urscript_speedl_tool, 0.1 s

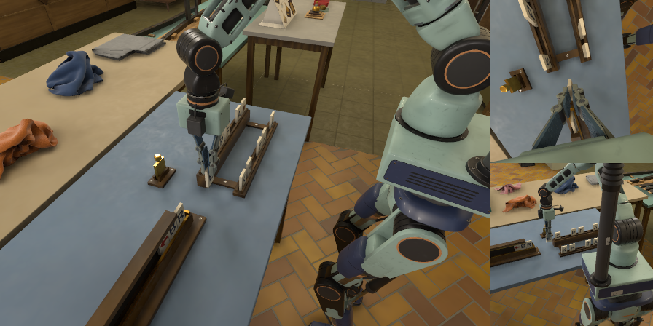R -77 478 525, 0 100 0, 95 0 -32, 7. Base. Camera 612, 2 66 75, 100 -2 0

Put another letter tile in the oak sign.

speedl(in_tool([-0.188, -0.065, 0.015, 0.00, 0.00, 0.00]), a=5)
rq_move(255)
set_base([0.000, 0.000, 0.00])
